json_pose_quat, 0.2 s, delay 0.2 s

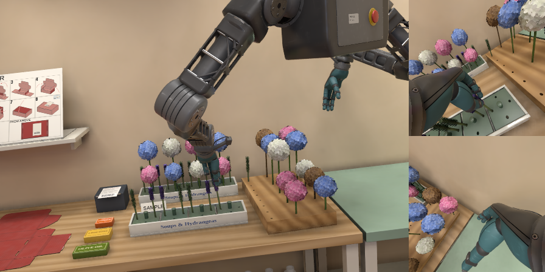R 250 -395 340, -25 49 -84, 77 -43 -48, 96, tips 15 -12 123, 21 106 124, 4 106 125, -13 107 122. L 391 147 143, -9 -4 -100, -76 65 4, 5, tips 15 -37 125, 24 -55 125, 6 -60 126, -10 -41 62. Base. Camera -635 1067 617, 74 -64 -21, -67 -74 -11
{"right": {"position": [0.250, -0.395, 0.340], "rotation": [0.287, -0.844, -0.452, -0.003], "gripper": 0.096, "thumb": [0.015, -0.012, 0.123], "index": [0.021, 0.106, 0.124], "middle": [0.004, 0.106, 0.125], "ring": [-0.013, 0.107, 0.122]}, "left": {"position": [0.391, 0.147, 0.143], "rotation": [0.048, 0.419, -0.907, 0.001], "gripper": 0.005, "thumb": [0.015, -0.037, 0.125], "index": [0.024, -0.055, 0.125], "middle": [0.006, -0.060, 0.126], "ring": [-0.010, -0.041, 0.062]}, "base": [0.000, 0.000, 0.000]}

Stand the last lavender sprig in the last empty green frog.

{"left": {"position": [0.393, 0.148, 0.141], "rotation": [0.047, 0.418, -0.907, 0.000], "gripper": 0.000, "thumb": [0.015, -0.040, 0.124], "middle": [0.006, -0.057, 0.125]}}
